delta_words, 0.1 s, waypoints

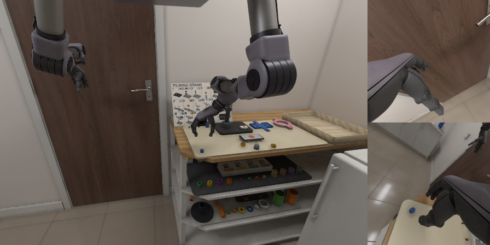R 97 364 736, 0 100 0, -100 0 9, 54, tips 15 12 124, 24 81 125, 5 81 126, -11 40 66, -27 38 59. L -580 199 982, 0 100 0, 19 0 -98, 96, tips 15 12 123, 26 -105 124, 5 -106 125, -16 -106 122, -40 -102 103. Base. Camera 471, 0 38 92, 100 -1 0

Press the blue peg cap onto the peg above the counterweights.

R left 4 down 44 near 14 ccw 1 close 1t500500500i500500500m500501500r500500500l500500500 L right 0 tipaway 0 B500500500
